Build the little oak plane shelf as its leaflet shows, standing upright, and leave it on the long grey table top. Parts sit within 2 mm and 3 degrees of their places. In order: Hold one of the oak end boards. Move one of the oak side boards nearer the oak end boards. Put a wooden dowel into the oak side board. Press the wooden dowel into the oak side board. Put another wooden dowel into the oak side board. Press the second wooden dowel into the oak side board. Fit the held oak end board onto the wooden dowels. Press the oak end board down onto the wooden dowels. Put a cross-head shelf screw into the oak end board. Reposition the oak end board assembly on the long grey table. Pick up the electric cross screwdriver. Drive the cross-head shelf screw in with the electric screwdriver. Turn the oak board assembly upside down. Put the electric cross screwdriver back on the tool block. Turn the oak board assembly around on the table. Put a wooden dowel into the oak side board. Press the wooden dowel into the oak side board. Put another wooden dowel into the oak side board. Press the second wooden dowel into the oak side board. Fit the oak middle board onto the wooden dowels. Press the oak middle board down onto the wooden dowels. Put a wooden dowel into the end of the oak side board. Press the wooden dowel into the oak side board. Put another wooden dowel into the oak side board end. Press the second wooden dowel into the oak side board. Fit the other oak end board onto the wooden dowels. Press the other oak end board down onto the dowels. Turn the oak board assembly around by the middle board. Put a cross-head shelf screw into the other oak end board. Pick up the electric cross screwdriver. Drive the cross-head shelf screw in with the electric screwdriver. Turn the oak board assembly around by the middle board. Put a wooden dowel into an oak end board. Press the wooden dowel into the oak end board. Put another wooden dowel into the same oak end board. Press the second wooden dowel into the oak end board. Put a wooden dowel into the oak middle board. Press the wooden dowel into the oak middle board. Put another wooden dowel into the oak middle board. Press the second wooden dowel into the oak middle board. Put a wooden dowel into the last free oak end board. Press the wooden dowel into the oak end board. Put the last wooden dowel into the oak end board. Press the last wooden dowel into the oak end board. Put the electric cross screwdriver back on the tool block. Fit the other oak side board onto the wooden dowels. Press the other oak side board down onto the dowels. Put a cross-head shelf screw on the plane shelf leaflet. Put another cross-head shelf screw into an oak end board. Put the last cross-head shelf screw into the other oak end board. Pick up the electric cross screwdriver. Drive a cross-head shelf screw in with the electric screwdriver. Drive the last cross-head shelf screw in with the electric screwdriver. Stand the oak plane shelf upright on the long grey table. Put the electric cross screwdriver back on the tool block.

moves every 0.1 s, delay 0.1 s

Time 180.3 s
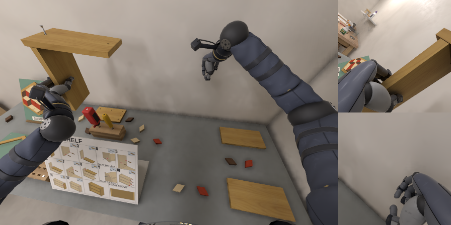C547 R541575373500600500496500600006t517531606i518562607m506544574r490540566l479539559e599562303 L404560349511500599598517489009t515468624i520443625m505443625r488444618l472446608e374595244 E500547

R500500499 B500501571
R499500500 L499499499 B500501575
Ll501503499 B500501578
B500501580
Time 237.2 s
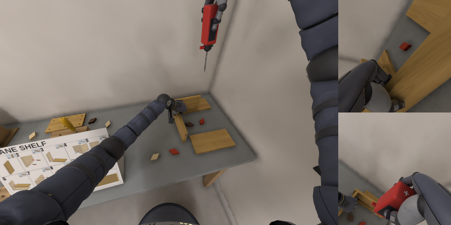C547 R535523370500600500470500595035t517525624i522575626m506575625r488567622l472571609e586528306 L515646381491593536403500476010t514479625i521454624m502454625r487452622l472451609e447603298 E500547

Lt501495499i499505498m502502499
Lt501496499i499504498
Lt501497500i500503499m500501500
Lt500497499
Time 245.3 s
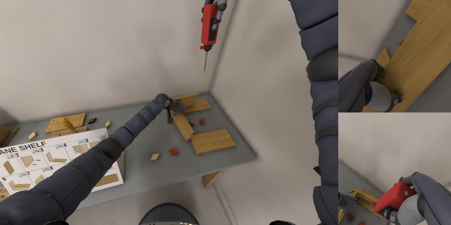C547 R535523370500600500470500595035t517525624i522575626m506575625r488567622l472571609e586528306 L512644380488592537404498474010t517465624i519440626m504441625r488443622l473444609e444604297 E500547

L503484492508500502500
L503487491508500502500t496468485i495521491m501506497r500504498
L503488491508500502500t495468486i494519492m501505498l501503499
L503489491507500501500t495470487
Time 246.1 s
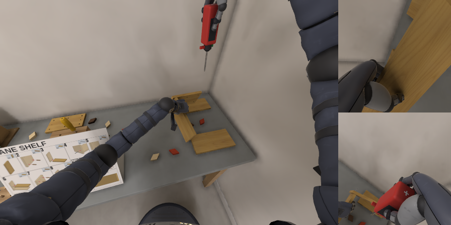C547 R535523370500600500470500595035t517525624i522575626m506575625r488567622l472571609e586528306 L514634375483582554404497473010t518467625i523441626m504441625r487442622l473442610e440608294 E500547

L500497499501500499500
Lt495469486i497519492l502502499
Lt496467485m500506497r501506497
hold
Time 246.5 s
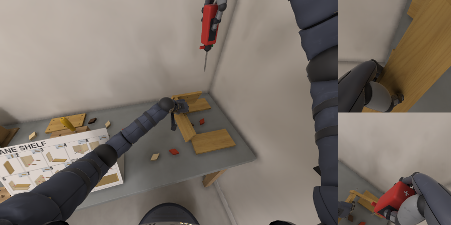C547 R535523370500600500470500595035t517525624i522575626m506575625r488567622l472571609e586528306 L514634375483582554404497473010t517467625i521441626m504441625r487442622l474441610e440608294 E500547

hold
L500495499503500500500t499466484i502520492l500502499
L501492499506501500500
L501491499507502500500
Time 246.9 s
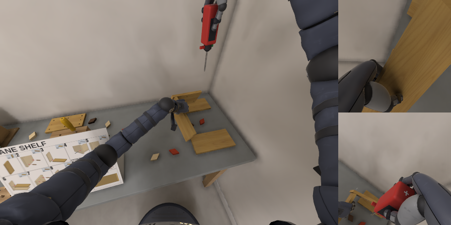C547 R535523370500600500470500595035t517525624i522575626m506575625r488567622l472571609e586528306 L514634375482582555404497473010t515466624i519441626m504441625r487442622l474440609e440608294 E500547

L500490499507502500500r501506497
L500489499508502500500l499503499
L500489498508502501500t498467485
L500489498509503501500
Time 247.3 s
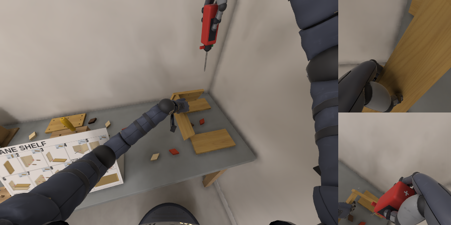C547 R535523370500600500470500595035t517525624i522575626m506575625r488567622l472571609e586528306 L514630375483576563403499476010t515466624i521441626m504441625r488441622l474439609e438609293 E500547

L500489498509503501500
L500488497510503501500
L500488497510503501500
L500489497510503501500
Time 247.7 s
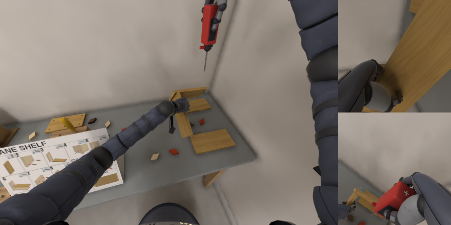C547 R535523370500600500470500595035t517525624i522575626m506575625r488567622l472571609e586528306 L514626375484566573402499480010t515467624i521442626m504441625r488441622l473439609e436610292 E500547

L501489496511503501500
L501490495511503501500t498468485i499518492r501506498
L500490495511503501500
L499491494511503501500
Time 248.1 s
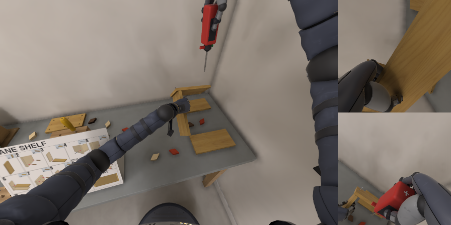C547 R535523370500600500470500595035t517525624i522575626m506575625r488567622l472571609e586528306 L515622375486554583401499484010t515467625i521442626m504441625r488441622l473439609e433611290 E500547

L500492494512503501500t499466484r500506497
L500492493512503501500t501464483i499518492
L500493493512504501500t502462482r500507497
L500494493512504501500
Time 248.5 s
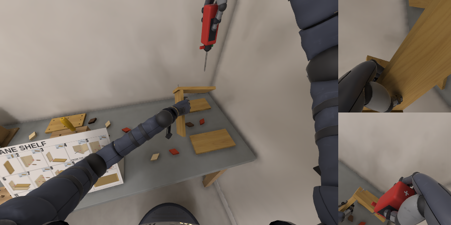C547 R535523370500600500470500595035t517525624i522575626m506575625r488567622l472571609e586528306 L515618373489539591401498489010t514468625i522443625m504441625r488440622l473438609e430614287 E500547

L500495492511503501500
L499496491511503501500
L499496491512503501500t502463483r501507497l499504499
L499498491512503501500
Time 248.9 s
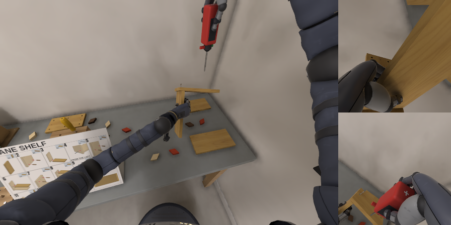C547 R535523370500600500470500595035t517525624i522575626m506575625r488567622l472571609e586528306 L515616370494523597400497494010t514468625i524444625m504441625r488440622l473438609e428617283 E500547

L499498491511504501500
L499499491511504501500t503464483i495516493r500506497
L499500491511503501500
L498501491511503501500
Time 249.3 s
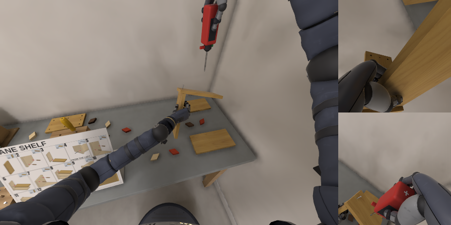C547 R535523370500600500470500595035t517525624i522575626m506575625r488567622l472571609e586528306 L515615367499507600400495499010t513468625i523444625m504441625r488440621l473438609e426620277 E500547

L498501491511503501500t505462482i501516494r500505498
L498502492510502500500t505461481
L499503492510503500500
L499502492509503501500t504462482i499517493
